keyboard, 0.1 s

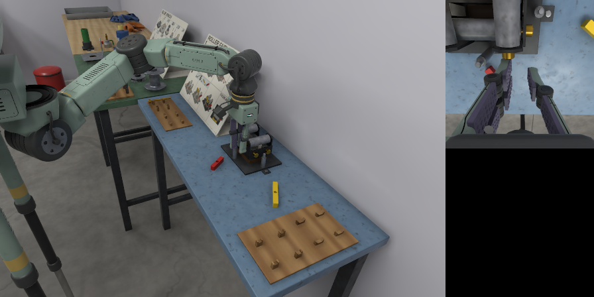R 67 506 768, 1 100 0, 45 0 -89, 21. Base. Camera 603, 2 56 83, 100 -3 0

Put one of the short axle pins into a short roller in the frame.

> a8 r11 w5
